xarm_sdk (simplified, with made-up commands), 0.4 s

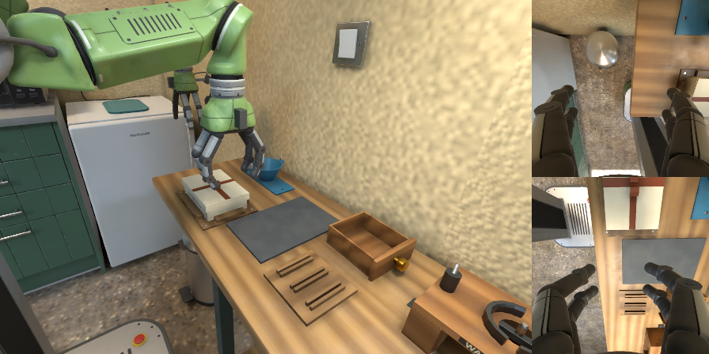R 375 -156 158, 0 0 -100, 100 1 0, 69, tips 18 -43 147, 18 42 147, -18 43 147, -18 -43 147. L 444 277 157, 0 -1 -100, 0 -100 1, 126, tips 18 74 147, 18 -74 147, -18 -74 147, -18 74 147. Base. Camera 161 -583 388, 51 73 -45, 83 -56 3
right.set_servo_cartesian([374.9, -156.4, 157.7, 179.8, -0.1, 90.8])
right.set_gripper_position(467)
right.move_thumb(18.2, -42.9, 147.0)
right.move_index(18.4, 42.3, 147.0)
right.move_middle(-18.4, 42.5, 147.1)
right.move_ring(-18.4, -42.6, 146.7)
left.set_servo_cartesian([444.5, 276.8, 157.4, 179.7, -0.1, 0.0])
left.set_gripper_position(850)
left.move_thumb(18.4, 74.0, 146.6)
left.move_index(18.4, -74.1, 146.5)
left.move_middle(-18.4, -74.1, 146.5)
left.move_ring(-18.4, 74.1, 146.5)
base.move(0.0, 0.0, 0.0)

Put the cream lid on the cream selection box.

finish()
